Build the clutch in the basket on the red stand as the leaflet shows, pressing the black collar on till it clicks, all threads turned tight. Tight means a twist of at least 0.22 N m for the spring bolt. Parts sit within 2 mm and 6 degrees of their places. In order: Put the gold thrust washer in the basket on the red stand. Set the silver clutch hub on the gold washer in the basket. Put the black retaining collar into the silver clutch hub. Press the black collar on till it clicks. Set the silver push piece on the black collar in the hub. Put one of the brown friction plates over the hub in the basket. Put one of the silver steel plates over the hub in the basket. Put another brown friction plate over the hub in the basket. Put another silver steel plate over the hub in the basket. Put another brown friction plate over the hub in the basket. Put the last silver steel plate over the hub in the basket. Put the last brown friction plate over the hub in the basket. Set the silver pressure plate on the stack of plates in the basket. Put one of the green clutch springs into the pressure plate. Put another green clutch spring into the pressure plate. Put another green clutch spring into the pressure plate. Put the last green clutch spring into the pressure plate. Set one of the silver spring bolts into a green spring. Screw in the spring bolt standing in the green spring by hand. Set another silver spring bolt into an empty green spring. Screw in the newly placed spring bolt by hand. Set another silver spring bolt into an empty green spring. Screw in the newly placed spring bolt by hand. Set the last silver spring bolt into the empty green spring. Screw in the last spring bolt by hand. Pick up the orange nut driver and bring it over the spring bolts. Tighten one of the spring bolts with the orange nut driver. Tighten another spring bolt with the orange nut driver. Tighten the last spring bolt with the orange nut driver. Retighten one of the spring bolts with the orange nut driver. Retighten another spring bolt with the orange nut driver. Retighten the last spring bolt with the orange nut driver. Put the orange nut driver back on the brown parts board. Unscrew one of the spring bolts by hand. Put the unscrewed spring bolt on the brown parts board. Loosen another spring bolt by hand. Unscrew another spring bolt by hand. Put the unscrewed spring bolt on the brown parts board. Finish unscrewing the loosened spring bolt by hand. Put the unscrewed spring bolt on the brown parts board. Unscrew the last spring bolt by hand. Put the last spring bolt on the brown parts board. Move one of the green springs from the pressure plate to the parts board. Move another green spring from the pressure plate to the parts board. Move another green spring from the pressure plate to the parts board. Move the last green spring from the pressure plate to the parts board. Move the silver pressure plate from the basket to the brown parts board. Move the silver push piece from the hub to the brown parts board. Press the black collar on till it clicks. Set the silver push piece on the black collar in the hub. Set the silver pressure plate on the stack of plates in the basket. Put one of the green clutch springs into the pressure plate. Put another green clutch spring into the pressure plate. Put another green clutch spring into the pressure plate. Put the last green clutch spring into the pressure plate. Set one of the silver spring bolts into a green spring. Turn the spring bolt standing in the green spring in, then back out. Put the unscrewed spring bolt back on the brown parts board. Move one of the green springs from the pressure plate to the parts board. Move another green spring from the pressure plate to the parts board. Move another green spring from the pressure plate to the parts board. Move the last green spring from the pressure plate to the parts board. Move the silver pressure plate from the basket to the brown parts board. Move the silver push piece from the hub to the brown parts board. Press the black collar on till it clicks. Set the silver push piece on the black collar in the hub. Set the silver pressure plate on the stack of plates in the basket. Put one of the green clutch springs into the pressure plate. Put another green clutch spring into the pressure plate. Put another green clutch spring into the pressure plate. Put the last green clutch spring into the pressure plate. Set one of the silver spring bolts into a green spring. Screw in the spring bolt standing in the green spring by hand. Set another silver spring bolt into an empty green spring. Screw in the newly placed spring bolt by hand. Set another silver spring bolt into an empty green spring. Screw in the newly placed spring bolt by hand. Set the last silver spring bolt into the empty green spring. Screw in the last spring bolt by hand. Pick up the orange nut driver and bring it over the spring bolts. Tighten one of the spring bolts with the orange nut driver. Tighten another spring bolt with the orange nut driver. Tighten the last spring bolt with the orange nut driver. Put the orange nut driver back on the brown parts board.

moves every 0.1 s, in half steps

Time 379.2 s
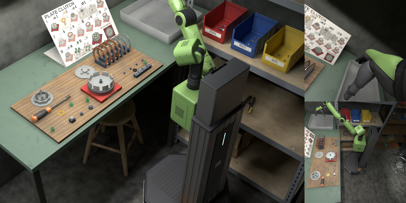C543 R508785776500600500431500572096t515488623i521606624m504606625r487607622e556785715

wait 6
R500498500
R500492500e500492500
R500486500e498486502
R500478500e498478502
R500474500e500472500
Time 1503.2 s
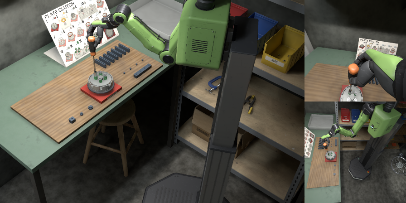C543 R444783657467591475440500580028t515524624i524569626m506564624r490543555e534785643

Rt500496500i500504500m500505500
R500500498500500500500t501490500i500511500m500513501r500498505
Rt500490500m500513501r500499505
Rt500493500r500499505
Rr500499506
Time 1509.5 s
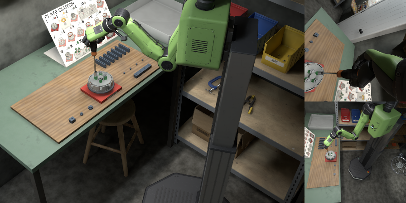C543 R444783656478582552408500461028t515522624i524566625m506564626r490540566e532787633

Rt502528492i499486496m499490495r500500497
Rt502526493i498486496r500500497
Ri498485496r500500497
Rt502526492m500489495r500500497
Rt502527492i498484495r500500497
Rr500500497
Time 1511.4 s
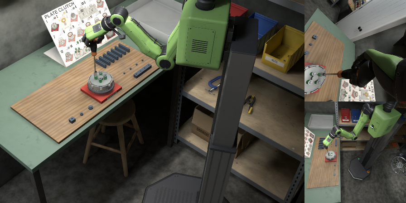C543 R444783656484587547405500469025t515524624i525565625m506563625r490542556e529785634

R496498504480522495500
R498498502480522495500
R500498502480524495500
R498498502482524497500
R498498502482524499500t506534487i496480493m500487495r500501500
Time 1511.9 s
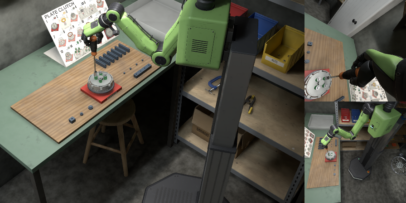C543 R444783657496594533401500489025t514524624i525565625m506563624r490542556e525783637

R498498500482524499500
R498498500482524499500
R498498500482524499500
R498498500482526501500
R498498500482526503500
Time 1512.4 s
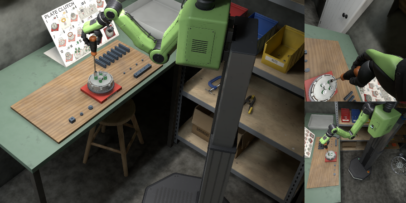C543 R444783657502598519401500511025t514524624i525565626m507563624r490543556e522781639

R500498500484524503500
R500498498484524503500
R500498498482526503500
R498498498482526505500t507534488i495479492m499488496
R500498500484526507500
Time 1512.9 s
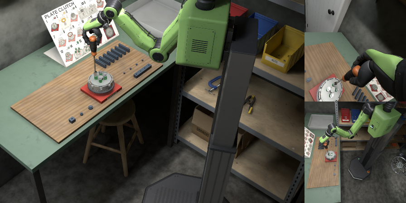C543 R444783657502600504405500533025t515524624i524565626m507563624r490543556e522781641

R500500500484526507500
R502500498484524507500
R500500498484524509500
R500500498484524509500t503534487m500490496
R500500498484526509500
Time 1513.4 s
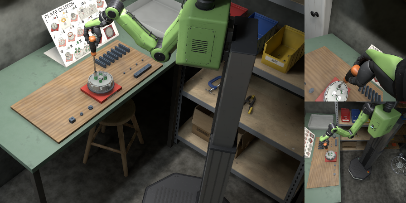C543 R444783658494599491415500553025t517524624i522566626m506562624r490543556e524782643

R502500498485524511500
R502500498485524513500
R502500498485524513500t502534487m500490497
R502500498485524513500
R502500498485522513500
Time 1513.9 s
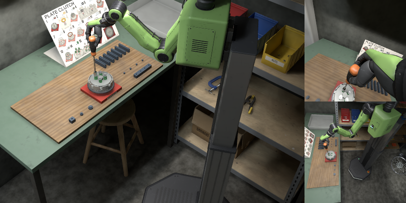C543 R444783658482596481428500570025t515524624i522566626m506563624r490543556e528783643

R502500498485522515500
R502502498487520517500
R502500496489516513500
R502500496492510508500
hold
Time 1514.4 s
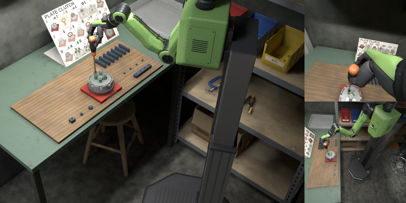C543 R445783658468592476440500580025t513524624i522566626m506563624r490543556e533785644

R498500496498502504500
hold
hold
Rt504526492i499483494m500491497
Rt501509498i500494498m500497499
Rt500499500i500501500m500501500
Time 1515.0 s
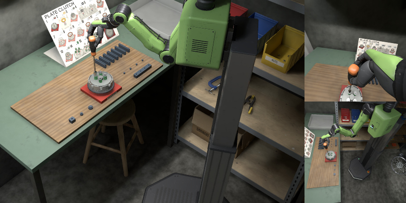C543 R445783658467591475440500580026t513524624i523566626m506563624r490543556e534785644

Rt500498500i499502500m500502500
R500500498500500500500t500497500i499503500m500504500
Rt500497500i499504500m500504500
Rt501491500i500511500m500512501r500498504
Rt502491500i501512500m500513501r500499505
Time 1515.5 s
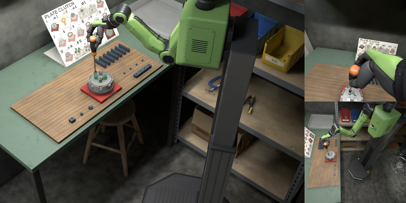C543 R444783657467591475440500580043t513516624i522575626m506573625r490542558e534785643

Rt502494500i502508499r500499506
Rm500505500r500499506
hold
Rr500499503
Rt500501500
R498500500502496498500r500500501
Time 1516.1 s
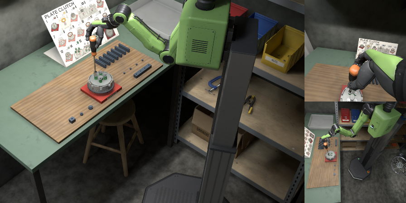C543 R444783657467591475440500580053t515512624i524580625m506581625r490540565e534785643

R498500500506492494500
R498498498509486489500
R496498498513480485500
R496498496515476483500
R496498496517472481500
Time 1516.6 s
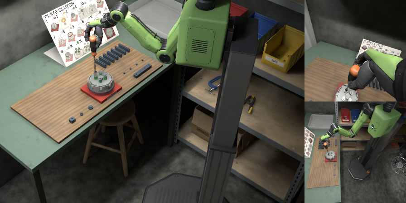C543 R444783657479596480430500571052t515513624i524580625m506581625r490541566e529784643

R496498496517470483500
R496498498519470485500
R498500498519470487500
R498498496517468489500
R498498494518468491500
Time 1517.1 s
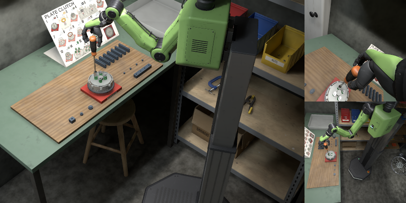C543 R444783657496600493413500550052t515513624i524580625m506581625r490541566e524782642

R498500496518468491500
R498500496520468491500
R498500496520468493500
R500500496520468495500
R500500496520468497500
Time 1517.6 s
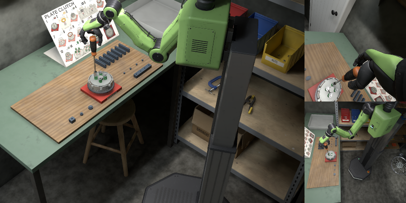C543 R444783657502599510403500523052t515513624i524580625m506581625r490541566e522781640

R502500494520468497500
R502500494520468497500
R500500496522470499500
R500502496522470501500
R502502496522470503500
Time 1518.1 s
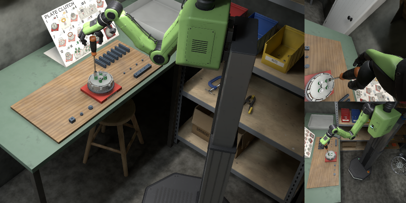C543 R444783657499596529400500495052t515513624i524580625m506581625r490541566e523782638

R504502496522470503500
R504500496524470505500
R504502496524472505500
R504502496522474507500
R504504496522478507500
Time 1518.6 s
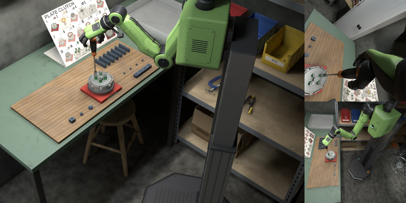C543 R444783656485587547405500470052t515513624i524580625m506581625r490541566e529785634

R502502498516484505500
R502502498510490503500
R500500498506494502500
R500500500502498502500
hold
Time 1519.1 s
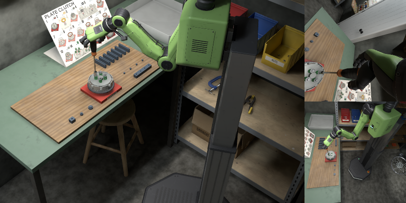C543 R444783656478582553408500461052t515513624i524580625m506581625r490541566e532786633

R500500500
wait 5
Rt500505500i500495500m500495500
hold
Rt500505500i500495500m500495500
Rt500504500i500495500m500495500
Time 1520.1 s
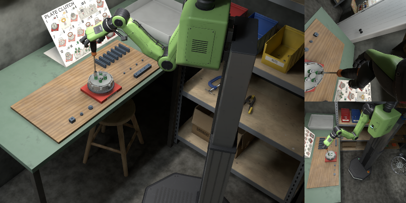C543 R444783656478582553408500462043t515518624i524576625m506576625r490541566e532786633

Rt500504500i500495500m500495500
Rt500504500i500495500m500495500
Rt500504500i500495500m500495500
Rt500504500i500495500m500495500
Rt500504500i500495500m500495500
